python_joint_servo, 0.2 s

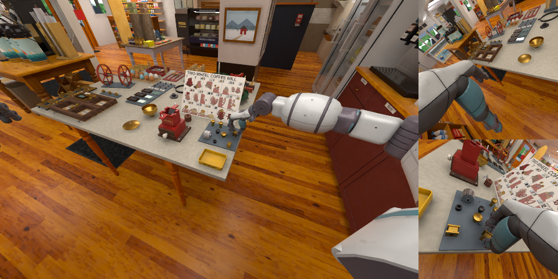R joints 81 71 -67 100 73 -45 7, 734 -413 50, 0 0 -100, 92 39 0, 15, tips 21 39 153, 33 75 154, 9 74 154. L joints 91 67 -44 111 61 -89 44, 718 411 335, 1 0 -100, -98 -18 -1, 119, tips 22 14 151, 34 -130 154, 9 -130 154. Torso joints 453. Base. Head -22 44. Camera 207 -31 593, 67 -27 -69, -37 -93 0
right.servo_j([1.421, 1.232, -1.169, 1.744, 1.282, -0.793, 0.121])
right.gripper.move(0.015)
right.move_thumb(0.021, 0.039, 0.153)
right.move_index(0.033, 0.075, 0.154)
right.move_middle(0.009, 0.074, 0.154)
left.servo_j([1.593, 1.171, -0.767, 1.942, 1.070, -1.555, 0.775])
left.gripper.move(0.119)
left.move_thumb(0.022, 0.014, 0.151)
left.move_index(0.034, -0.130, 0.154)
left.move_middle(0.009, -0.130, 0.154)
torso.move(0.453)
base.move(0.000, 0.000, 0.000)
head.move(-0.382, 0.767)

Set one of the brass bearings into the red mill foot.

right.servo_j([1.482, 1.222, -1.168, 1.757, 1.308, -0.853, 0.117])
right.gripper.move(0.001)
right.move_thumb(0.024, 0.060, 0.146)
right.move_index(0.032, 0.065, 0.151)
right.move_middle(0.008, 0.063, 0.149)
left.servo_j([1.592, 1.171, -0.767, 1.941, 1.071, -1.554, 0.774])
left.move_thumb(0.022, 0.013, 0.152)
left.move_middle(0.009, -0.131, 0.154)
